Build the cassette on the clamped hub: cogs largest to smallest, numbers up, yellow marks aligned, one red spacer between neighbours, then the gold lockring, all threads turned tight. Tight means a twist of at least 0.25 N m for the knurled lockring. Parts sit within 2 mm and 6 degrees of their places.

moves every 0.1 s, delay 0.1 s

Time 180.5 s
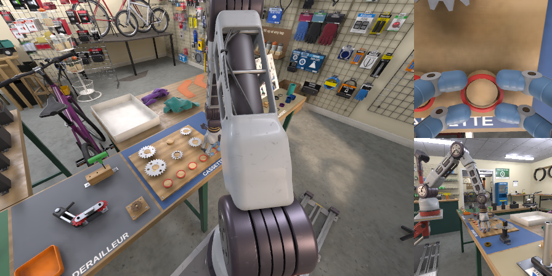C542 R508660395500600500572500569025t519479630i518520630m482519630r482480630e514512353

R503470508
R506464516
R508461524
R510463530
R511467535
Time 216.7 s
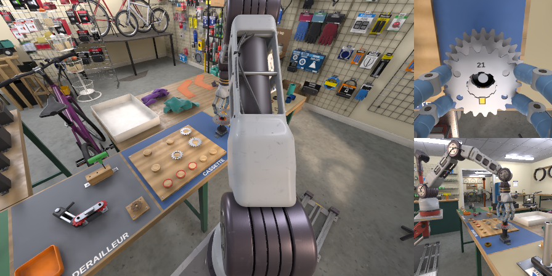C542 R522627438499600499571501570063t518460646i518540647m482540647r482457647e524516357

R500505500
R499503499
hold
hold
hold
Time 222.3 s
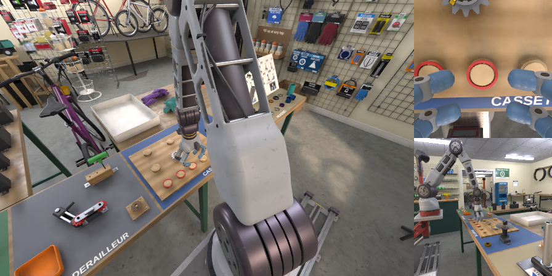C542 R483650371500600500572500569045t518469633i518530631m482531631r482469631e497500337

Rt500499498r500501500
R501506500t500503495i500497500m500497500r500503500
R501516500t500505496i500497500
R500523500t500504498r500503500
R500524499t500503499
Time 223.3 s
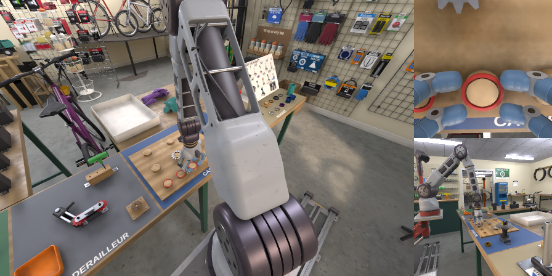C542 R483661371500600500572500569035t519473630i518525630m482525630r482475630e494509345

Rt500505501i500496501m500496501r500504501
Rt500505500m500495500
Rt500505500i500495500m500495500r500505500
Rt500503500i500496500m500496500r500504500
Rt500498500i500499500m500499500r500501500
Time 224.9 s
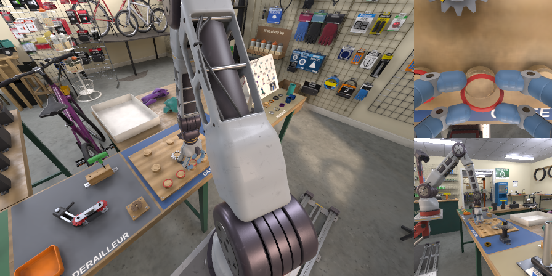C542 R485652374500600500572500570025t519478630i518519630m482519630r482480630e499502339

R518466530
R522469537
R523474539
R524479541
R525481542
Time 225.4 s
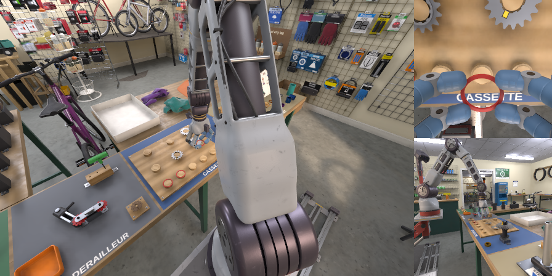C542 R495637391500600500572500570025t519478630i518519630m482519630r482480630e510498338

R526484543
R526486544
R526489545
R526492545
R527495545
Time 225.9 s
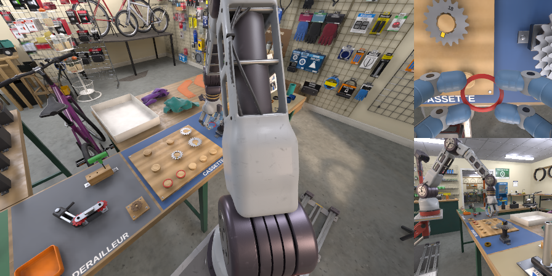C542 R509629415500600500572500570025t519478630i518519630m482519630r482480630e518505346

R526499544
R523504539
R519508532
R513510521
R506511511
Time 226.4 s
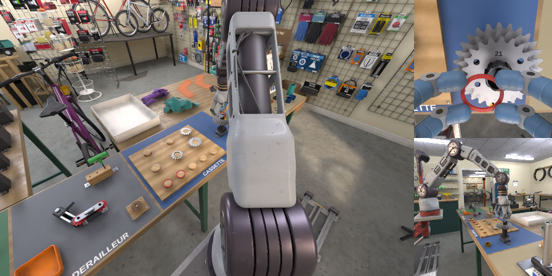C542 R522631437500600500572500570025t519478630i518519630m482519630r482480630e523517358

R502507504
hold
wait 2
R500500500
hold
R500501500
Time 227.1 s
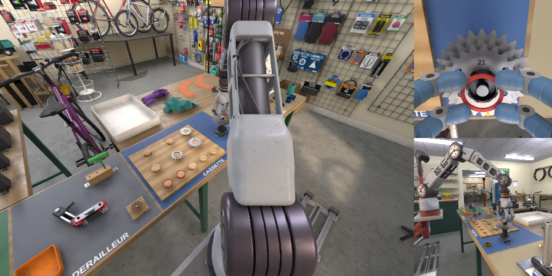C542 R522633438500600500572500570025t519478630i518519630m482519630r482480630e524519359

R500502500
R500502500
R500502500
R500504500
R500505500
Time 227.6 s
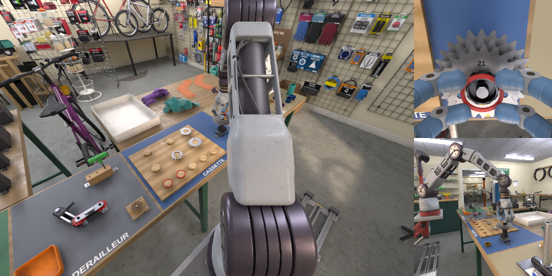C542 R522634438500600500572500570025t519478630i518519630m482519630r482480630e524519359

R500505500
R500504500
R500504500
R500505500
R500505500
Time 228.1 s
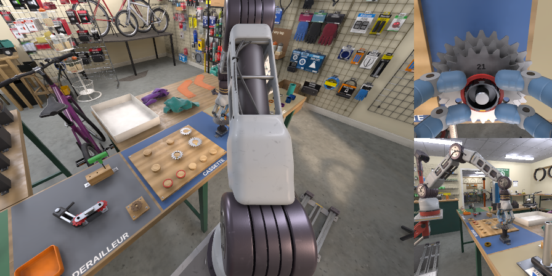C542 R522637438500600500572500570025t519478630i518519630m482519630r482480630e524521360

R500504500
R500504500
hold
hold
R500500500
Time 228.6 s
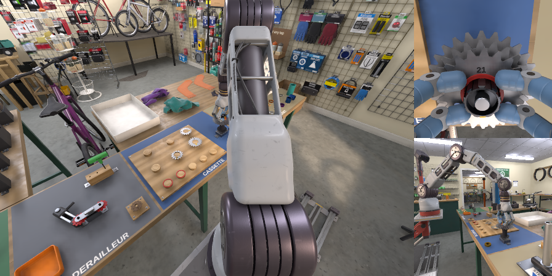C542 R522638438500600500572500570025t519478630i518519630m482519630r482480630e524521361

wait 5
Rt500501500i500498500m500498500r500503499
Rt500501500i500499500m500499500r500501500
Rt500499500i500501500m500501500r500499500
R500500500
R500497500t500498500i500502500m500502500r500498500
R500493500t500498500m500502500
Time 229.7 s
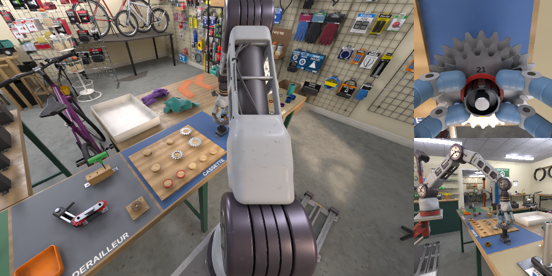C542 R522638438500600500572500570027t519477630i518520630m482520630r482479630e524521360

R500487500t500495500i500505500m500505500r500495500
R500482500t500496500i500506500m500506500r500495500
R500482500
R500486500i500503500m500503500
R500492500r500499500
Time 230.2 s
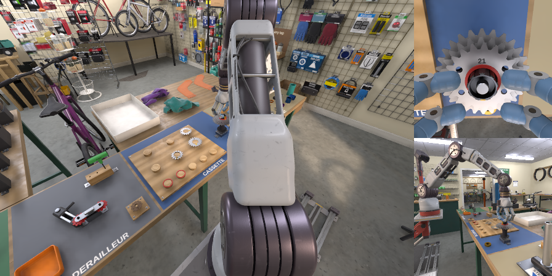C542 R522630438500600500572500570038t519472630i518526630m482526630r482474630e524517358

R500497500
Ri500501500
hold
Rt500500501i500501501m500501501
Rt500495506i500506506m500506506r500494506
Rt500484513i500520514m500520514r500480514
Rt500467516i500535516m500536516r500464516
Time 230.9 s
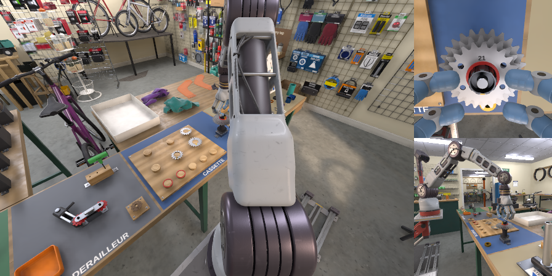C542 R522629438500600500572500570047t519469634i518531635m482531634r482469634e524517357

Rt500466510i500538509m500538509r500462509
Rt500474503i500525502
Rt500486499i500511499m500512499r500488499
hold
Ri500501500
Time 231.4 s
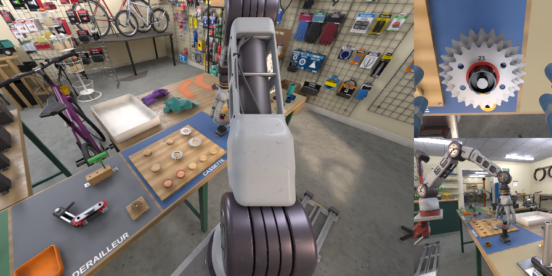C542 R522629438500600500572500570126t519427647i518573647m482574646r482426646e524517357

R499499500501501500500t500504500i500498500m500497500r500502500
R496495497507502500500t500508500i500495500m500494500r500506500
R491490492514503501500t500510500i500492500m500491500r500509500
R484488486517505502500t500510500i500490500m500490500r500510500
R478493483517506502500t500508500i500490500m500490500r500510500
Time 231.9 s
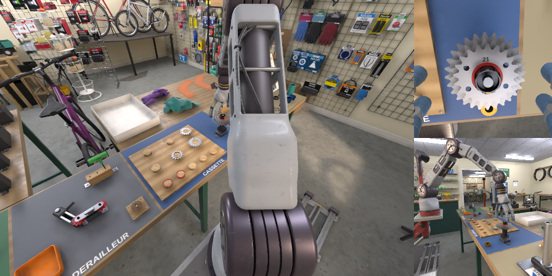C542 R517625434499598521576488563107t519439647i518563647m482563647r482437647e522507349

R474499481516506503500t500506500i500490500m500490500r500510500
R472504480515506505500t500504500i500489500m500489500r500511500
R472508480508507505500t500505500i500489500m500489500r500511500
R472510481501506504500t500506500i500489500m500489500r500511500
R473514482496506504500t500507500i500489500m500490500r500511500
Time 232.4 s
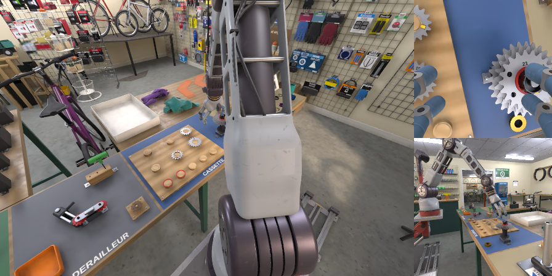C542 R502628424495593536584485552082t519448647i518547647m482546647r482453647e515499340

R474515482495506504500t500507500i500496500m500495500r500505500
R475518484494506503500t500508500i500496500m500496500r500504500
R476519485494506503500t500497500
R478522486492506502500t500500499i500491499m500491499r500509499
R480523487489506500500i500499500m500499500r500501500
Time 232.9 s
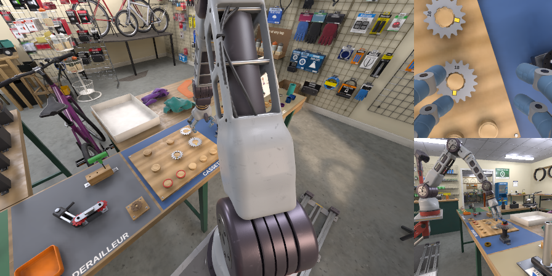C542 R489639415494597524590495542069t519453646i518538647m482538646r482462646e508503343

R483524490486507499500t500505500
R486521492485507498500t500505500i500503500
R491518496486506497500i500495499m500495499r500505499
R495514498489504497500t500501500i500501500m500501500r500499500
R498507499494502499500t500501500i500501500
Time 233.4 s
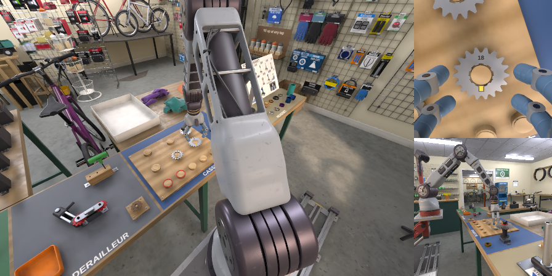C542 R484649411500600501594499533064t519458646i518538646m482538646r482462646e501514352

hold
hold
hold
R501507500
R501514500
R500516500
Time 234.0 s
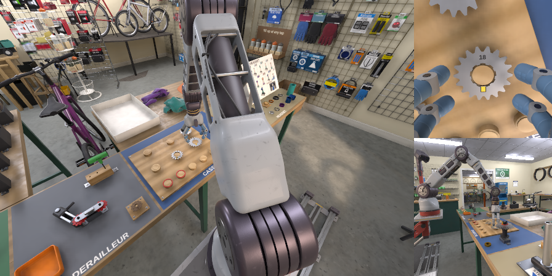C542 R484652411500600500594500533065t519459646i518540647m482541647r482459647e501516354

R500513500
R500509500
R500505500
hold
hold
